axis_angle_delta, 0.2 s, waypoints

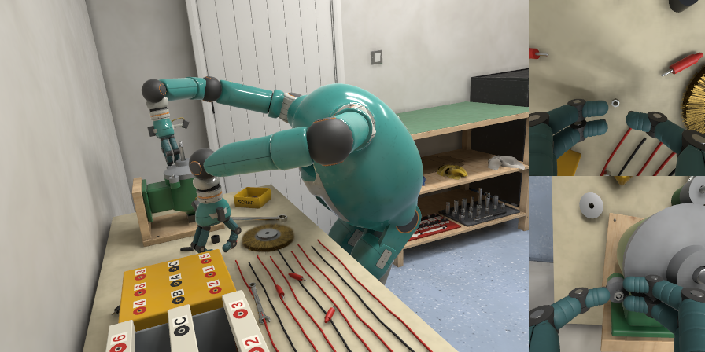R 572 -62 989, -5 8 -100, -20 98 8, 13, tips 0 -16 130, 12 14 131, -12 14 130. L 501 308 830, 0 0 -100, -91 -40 0, 18, tips 0 18 129, 12 -17 131, -12 -17 131. Base. Camera 577 1176 1282, -23 -93 -29, -96 27 -12

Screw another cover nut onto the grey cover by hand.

right position: 0.2 -0.2 -0.1; rotation: 0.07 -0.07 1.00 28.6; gripper: 1.3; thumb: 0.0 -0.1 0.0; index: 0.0 0.1 0.0; middle: 0.0 0.0 0.0
left position: 0.0 0.0 0.0; thumb: 0.0 0.0 0.0; index: 0.0 0.0 0.0; middle: 0.0 0.0 0.0
base: 0.0 0.0 0.0
